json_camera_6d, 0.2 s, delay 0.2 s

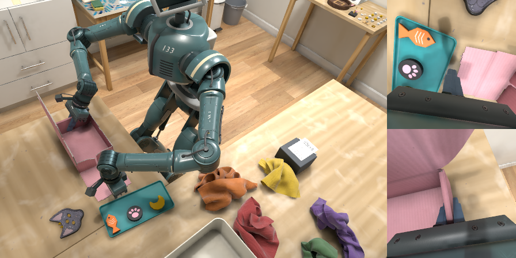R -538 -9 1192, -52 76 39, -61 -65 45, 9. L -284 234 1011, -11 63 77, -61 -65 45, 0. Base. Camera 985, 10 -64 -76
{"right": {"position": [-0.538, -0.009, 1.192], "rotation": [-0.598, -0.001, -0.801, -0.606, -0.653, 0.454], "gripper": 0.009}, "left": {"position": [-0.284, 0.234, 1.011], "rotation": [-0.787, 0.417, -0.455, -0.608, -0.654, 0.451], "gripper": 0.000}, "base": [0.000, 0.000, 0.000]}

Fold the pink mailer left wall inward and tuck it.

{"right": {"position": [-0.541, -0.005, 1.194], "rotation": [-0.585, -0.023, -0.811, -0.604, -0.655, 0.454], "gripper": 0.006}, "left": {"position": [-0.288, 0.239, 1.029], "rotation": [-0.782, 0.423, -0.458, -0.614, -0.651, 0.447], "gripper": 0.000}, "base": [0.000, 0.000, 0.000]}
